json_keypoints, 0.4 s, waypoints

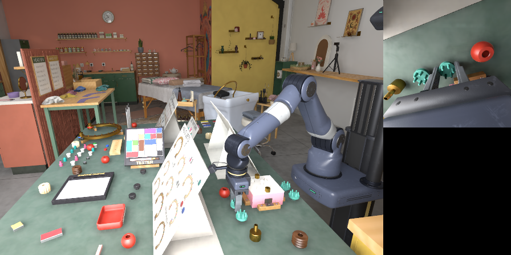R 587 187 18, 0 0 -100, -9 -100 0, 38. Base. Camera 889 854 547, -21 -93 -31, -97 23 -3
{"arm": {"points": [586.7, 187.7, 138.5, 589.2, 216.0, 18.3, 584.2, 158.3, 18.6]}, "base": [0.0, 0.0, 0.000]}

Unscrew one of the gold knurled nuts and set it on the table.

{"arm": {"points": [586.4, 188.5, 145.1, 589.9, 223.4, 24.9, 583.7, 152.3, 25.3]}}
